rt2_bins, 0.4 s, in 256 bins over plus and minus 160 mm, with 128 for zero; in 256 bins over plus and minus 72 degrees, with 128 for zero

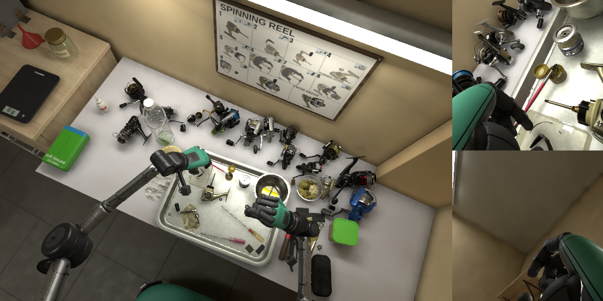R 546 -76 235, -7 100 0, -2 0 100, 10, tips 17 29 106, 18 65 108, 6 43 74, -10 40 66, -21 39 60. L 669 113 30, 1 0 -100, -79 62 -1, 12, tips 15 -28 125, 15 -66 126, 7 -44 74, -10 -40 66, -21 -39 59. Base. Camera 399 -78 1039, 34 12 -93, 35 -94 0

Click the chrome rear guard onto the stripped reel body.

0 128 128 128 128 128 128 227 128 128 128 128 128 128 128 128 128 128 128 128 128 128 128 130 131 127 128 128 134 244 128 124 127 128 132 127 128 129 128 128 128 128 128 128 128 128 128 128
